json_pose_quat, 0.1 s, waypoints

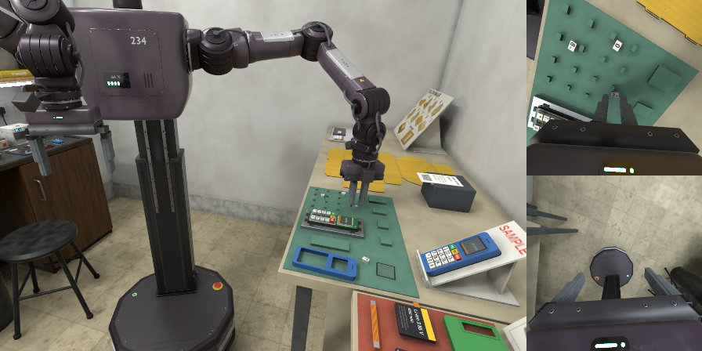R 370 -61 1058, 0 0 -100, 0 -100 0, 110. L 269 620 883, 0 -1 -100, 6 100 -1, 20. Base. Camera 947 222 1276, -90 15 -40, 16 99 2
{"right": {"position": [0.370, -0.061, 1.058], "rotation": [0.001, 1.000, 0.000, -0.001], "gripper": 0.110}, "left": {"position": [0.269, 0.620, 0.883], "rotation": [0.000, 0.030, 1.000, -0.003], "gripper": 0.020}, "base": [0.000, 0.000, 0.000]}

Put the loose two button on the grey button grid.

{"right": {"rotation": [0.001, 1.000, 0.000, 0.000]}, "left": {"rotation": [0.001, 0.029, 1.000, -0.002]}}
